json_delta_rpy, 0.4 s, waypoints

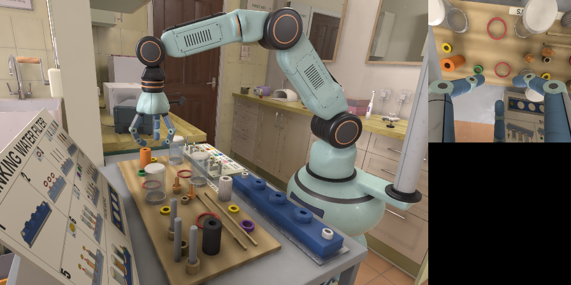R 521 -196 152, -3 -4 -100, 42 91 -5, 52, tips 0 -37 143, 29 16 140, -29 16 140. Base. Camera 719 475 382, -49 -82 -31, -87 50 6

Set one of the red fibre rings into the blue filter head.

{"arm": {"position": {"x": 12.9, "y": 6.4, "z": -109.0}, "rotation": {"roll": -0.7, "pitch": -0.3, "yaw": -6.5}, "grip": 0.45, "thumb": {"thumb_x": 0.0, "thumb_y": -3.5, "thumb_z": -0.9}, "index": {"index_x": 6.1, "index_y": 4.0, "index_z": 2.1}, "middle": {"middle_x": -6.1, "middle_y": 4.0, "middle_z": 2.1}}, "base": {"forward": -0.2, "left": 0.1, "turn_left": 0.0}}
